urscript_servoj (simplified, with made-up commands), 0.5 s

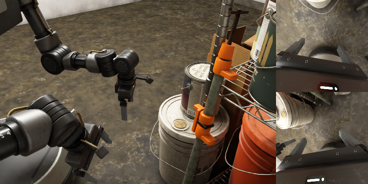R joints 60 39 -87 108 -52 -31 152, 489 -153 497, 28 33 -90, -13 -92 -38, 110. L joints 16 -4 -12 89 -1 -105 13, 501 165 438, 0 0 -100, 0 -100 0, 110. Torso joints 464. Camera 678 -615 1085, -14 80 -58, 98 17 0
right: servoj([1.0409, 0.6834, -1.5211, 1.8844, -0.9006, -0.5428, 2.6581])
right: rq_move(0)
left: servoj([0.2733, -0.0620, -0.2030, 1.5596, -0.0144, -1.8398, 0.2266])
left: rq_move(0)
set_torso([0.464])

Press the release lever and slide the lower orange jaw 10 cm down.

right: servoj([0.9298, 0.6893, -1.4136, 1.7948, -0.4587, -0.5136, 2.4412])
left: servoj([0.2728, -0.0618, -0.2031, 1.5553, -0.0145, -1.8350, 0.2266])
set_torso([0.465])
